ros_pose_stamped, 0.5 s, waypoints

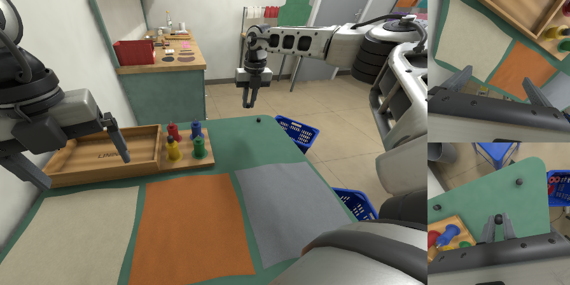R 529 -405 117, 1 0 -100, -42 -91 0, 17. L 370 70 195, 0 0 -100, 0 -100 0, 110. Base. Head -28 42. Camera 114 -39 410, 66 -35 -67, -47 -88 0
right_pose: {position: {x: 0.5292, y: -0.4047, z: 0.1166}, orientation: {x: -0.977, y: 0.213, z: -0.003, w: 0.001}}
right_gripper: {position: 0.0167}
left_pose: {position: {x: 0.3700, y: 0.0697, z: 0.1950}, orientation: {x: 1.000, y: -0.001, z: 0.001, w: 0.000}}
left_gripper: {position: 0.1100}
base: {forward: 0.0000, left: 0.0000, turn_left: 0.000}
head: {pan: -0.488, tilt: 0.734}

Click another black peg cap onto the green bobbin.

right_pose: {position: {x: 0.5091, y: -0.3235, z: 0.1455}, orientation: {x: -0.977, y: 0.212, z: -0.002, w: 0.001}}
right_gripper: {position: 0.0001}
left_pose: {position: {x: 0.3700, y: 0.0698, z: 0.1950}, orientation: {x: 1.000, y: -0.001, z: 0.001, w: 0.000}}
head: {pan: -0.485, tilt: 0.737}
